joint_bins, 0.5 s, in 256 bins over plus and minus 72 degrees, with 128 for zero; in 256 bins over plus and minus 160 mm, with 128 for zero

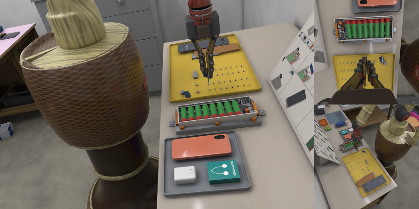R joints 7 -18 77 90 -1 30 79, 418 -46 860, 0 -1 -100, -100 -8 0, 1. Torso joints 254. Camera 435 -822 1314, -20 79 -58, 98 11 -19

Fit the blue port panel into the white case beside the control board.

141 154 119 100 119 137 123 0 128
